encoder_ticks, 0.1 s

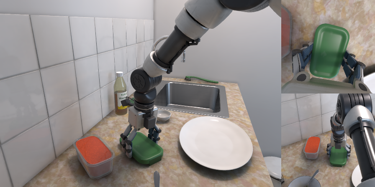R joints 64 65 74 -4 33 19, 285 -555 19, 2 -13 -99, -99 -17 0, 97. Torso joints 205. Camera 533 -18 428, -40 -85 -34, -91 43 -1
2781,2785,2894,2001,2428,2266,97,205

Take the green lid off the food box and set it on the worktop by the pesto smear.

2781,2786,2894,2001,2427,2267,120,205
